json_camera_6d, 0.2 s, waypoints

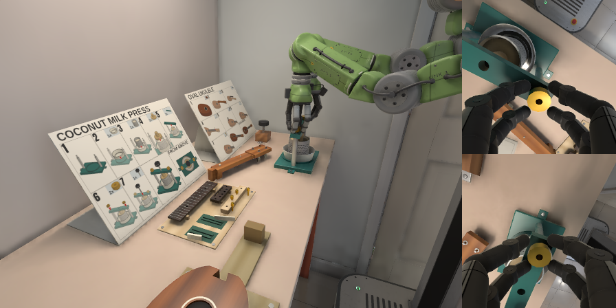R 295 -151 1035, 1 92 40, 100 1 -5, 20, tips 18 -18 147, 18 18 147, -18 19 146, -18 -18 147. L 227 -91 901, 1 92 40, 7 40 -92, 20, tips 18 18 146, 18 -18 147, -18 -18 147, -18 19 147. Base. Camera 440, -1 -92 -40
{"right": {"position": [0.295, -0.151, 1.035], "rotation": [0.052, -0.401, 0.915, 0.999, 0.008, -0.053], "gripper": 0.020, "thumb": [0.018, -0.018, 0.147], "index": [0.018, 0.018, 0.147], "middle": [-0.018, 0.019, 0.146], "ring": [-0.018, -0.018, 0.147]}, "left": {"position": [0.227, -0.091, 0.901], "rotation": [0.997, -0.035, 0.065, 0.074, 0.395, -0.916], "gripper": 0.020, "thumb": [0.018, 0.018, 0.146], "index": [0.018, -0.018, 0.147], "middle": [-0.018, -0.018, 0.147], "ring": [-0.018, 0.019, 0.147]}, "base": [0.000, 0.000, 0.000]}

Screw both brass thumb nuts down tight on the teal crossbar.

{"right": {"position": [0.295, -0.150, 1.035], "rotation": [-0.415, -0.360, 0.835, 0.910, -0.178, 0.375], "gripper": 0.016, "thumb": [0.018, -0.015, 0.147], "index": [0.018, 0.015, 0.147], "middle": [-0.018, 0.017, 0.146], "ring": [-0.018, -0.014, 0.147]}, "left": {"position": [0.227, -0.091, 0.901], "rotation": [0.851, -0.216, 0.479, 0.526, 0.338, -0.780], "gripper": 0.017, "thumb": [0.018, 0.016, 0.146], "index": [0.018, -0.015, 0.147], "middle": [-0.018, -0.015, 0.147], "ring": [-0.018, 0.016, 0.147]}, "base": [0.000, 0.000, 0.000]}
